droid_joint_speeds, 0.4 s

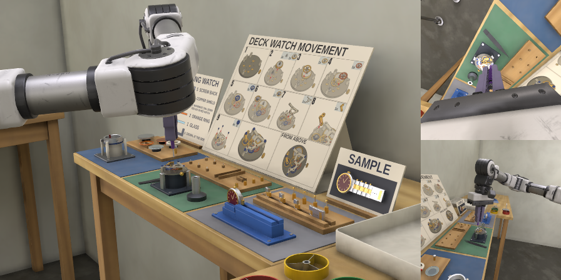R joints 28 93 -80 110 -85 99 -71, 658 209 949, 1 0 -100, 45 89 0, 8. Torso joints 612. Base. Camera 369 -1132 1281, 26 93 -25, 96 -28 -5

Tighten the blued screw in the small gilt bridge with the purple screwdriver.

[0.02, 0.13, -0.05, 0.02, 0.11, -0.09, -1.76, 1.00, -0.014, 0.000, 0.000, 0.000]
